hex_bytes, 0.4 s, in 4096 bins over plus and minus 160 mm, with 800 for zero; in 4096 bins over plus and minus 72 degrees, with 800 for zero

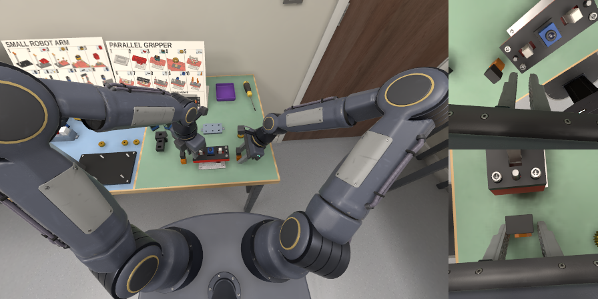R 66 651 371, -47 88 -4, -7 0 100, 40. L -115 562 333, 0 100 0, 78 1 -63, 16. Base. Head -4 58. Camera 671, 0 85 53, 100 0 0

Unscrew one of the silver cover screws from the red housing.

7F57FF55F7FC802810A318057F18877FF7FD8B8DAD800800800800800
